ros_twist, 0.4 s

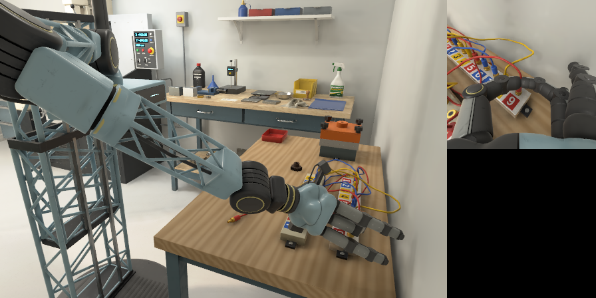R 841 -109 960, 80 46 -39, 51 -86 4, 0, tips 0 -11 157, 30 99 175, 0 6 160, -30 98 175. Base. Camera 752 -766 1350, -31 88 -35, 94 33 0

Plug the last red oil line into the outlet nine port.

twist: {linear: {x: -0.001, y: -0.002, z: 0.014}, angular: {x: 0.00, y: 0.00, z: 0.00}}
gripper: {position: 0.000}
thumb: {thumb_x: 0.000, thumb_y: -0.011, thumb_z: 0.008}
index: {index_x: 0.000, index_y: 0.000, index_z: -0.002}
middle: {middle_x: 0.000, middle_y: 0.014, middle_z: 0.012}
ring: {ring_x: 0.000, ring_y: 0.008, ring_z: -0.005}
cmd_vel: {linear: {x: 0.000, y: 0.000}, angular: {z: 0.000}}
